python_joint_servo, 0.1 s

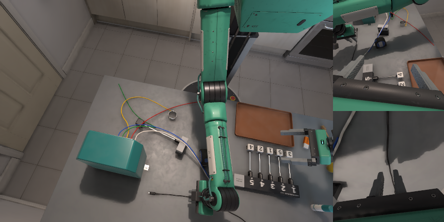R joints 36 -6 5 54 -28 -92 95, 686 -276 829, -4 -34 -94, 99 -11 0, 22. L joints 27 24 -32 99 84 -83 101, 520 46 1008, -17 -79 -59, -90 37 -24, 110. Torso joints 798. Base. Camera 691 -404 1662, -42 3 -91, 0 100 3
right.servo_j([0.631, -0.111, 0.089, 0.944, -0.484, -1.603, 1.666])
right.gripper.move(0.022)
left.servo_j([0.464, 0.423, -0.563, 1.726, 1.462, -1.448, 1.759])
left.gripper.move(0.110)
torso.move(0.798)
base.move(0.000, 0.000, 0.000)

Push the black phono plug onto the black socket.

right.servo_j([0.638, -0.086, 0.084, 0.994, -0.501, -1.660, 1.624])
left.servo_j([0.465, 0.423, -0.564, 1.725, 1.461, -1.448, 1.760])
